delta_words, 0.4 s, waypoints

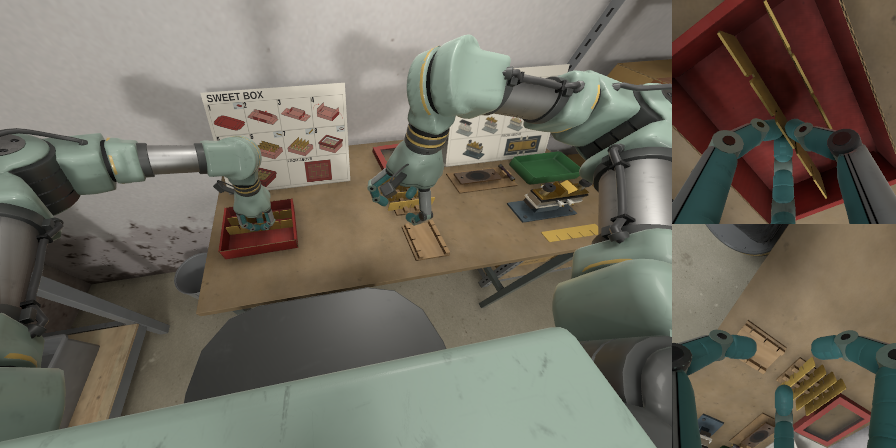R 136 357 311, 0 100 1, -34 -1 94, 53, tips 0 -35 135, 30 18 135, -30 17 135. L -218 518 381, -9 100 2, -18 -4 98, 3, tips 0 10 147, 8 -5 147, -8 -5 147. Base. Head -10 53. Camera 1397, 0 80 59, 100 0 0

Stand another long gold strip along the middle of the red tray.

R right 0 open 1t500500500i500500500m500500500 L right 0 tipaway 0 open 2t500502500i502499500m498499500 B500500500
